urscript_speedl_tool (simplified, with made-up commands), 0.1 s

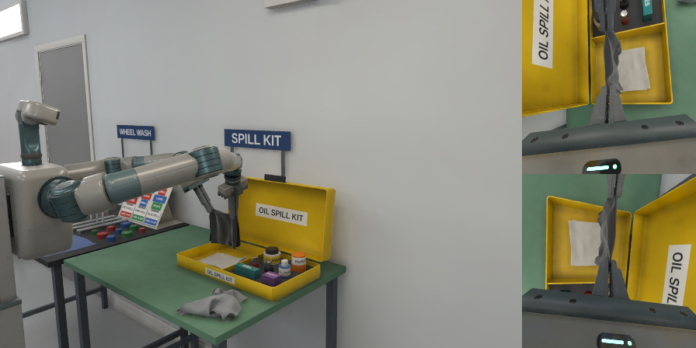R -125 471 1810, -2 94 35, 70 -23 68, 4. L -238 468 1910, 46 88 -9, -57 22 -79, 4. Base. Camera 697, 0 16 99, 100 1 0

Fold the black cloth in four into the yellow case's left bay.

right: speedl(in_tool([-0.016, 0.015, -0.004, 0.00, 0.00, 0.00]), a=5)
right: rq_move(248)
left: speedl(in_tool([0.015, -0.008, 0.005, 0.00, 0.00, 0.00]), a=5)
left: rq_move(250)
set_base([0.000, 0.000, 0.00])
